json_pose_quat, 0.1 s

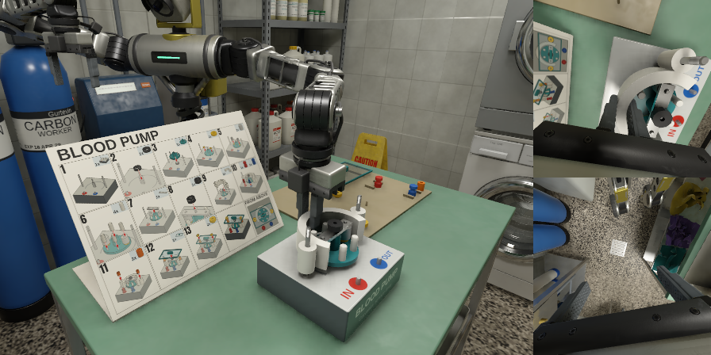R 296 -171 314, 0 0 -100, 0 100 0, 110. L 481 500 120, -8 0 -100, 46 89 -3, 17. Base. Camera 1026 580 440, -88 -26 -40, -29 96 1
{"right": {"position": [0.296, -0.171, 0.314], "rotation": [0.001, 0.000, 1.000, 0.000], "gripper": 0.110}, "left": {"position": [0.481, 0.500, 0.120], "rotation": [0.038, -0.238, -0.970, 0.007], "gripper": 0.017}, "base": [0.000, 0.000, 0.000]}

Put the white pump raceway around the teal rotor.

{"right": {"position": [0.295, -0.172, 0.314]}, "left": {"position": [0.482, 0.500, 0.117], "rotation": [0.044, -0.238, -0.970, 0.005], "gripper": 0.000}}
